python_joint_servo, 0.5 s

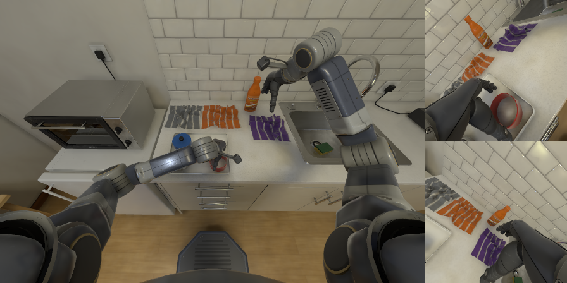R joints 37 77 -50 90 50 -98 32, 577 -216 1210, 0 0 -100, 100 0 0, 96, tips 15 -12 123, 21 106 124, 4 106 125, -13 107 122, -28 104 102. L joints 20 50 -83 101 21 -80 53, 458 -29 978, 0 0 -100, -94 35 0, 96, tips 15 10 124, 23 -104 125, 7 -103 125, -10 -40 66, -21 -39 60. Torso joints 685. Base. Head 0 52. Camera 110 -1 1540, 62 0 -78, 0 -100 0
right.servo_j([0.654, 1.350, -0.876, 1.566, 0.865, -1.718, 0.555])
right.gripper.move(0.096)
right.move_thumb(0.015, -0.012, 0.123)
right.move_index(0.021, 0.106, 0.124)
right.move_middle(0.004, 0.106, 0.125)
right.move_ring(-0.013, 0.107, 0.122)
right.move_little(-0.028, 0.104, 0.102)
left.servo_j([0.351, 0.867, -1.444, 1.759, 0.371, -1.393, 0.920])
left.gripper.move(0.096)
left.move_thumb(0.015, 0.010, 0.124)
left.move_index(0.023, -0.104, 0.125)
left.move_middle(0.007, -0.103, 0.125)
left.move_ring(-0.010, -0.040, 0.066)
left.move_little(-0.021, -0.039, 0.060)
torso.move(0.685)
base.move(0.000, 0.000, 0.000)
head.move(-0.001, 0.900)

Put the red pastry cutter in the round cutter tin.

left.servo_j([0.365, 0.840, -1.467, 1.737, 0.345, -1.356, 0.915])
left.move_ring(-0.010, -0.040, 0.065)
left.move_little(-0.021, -0.039, 0.059)
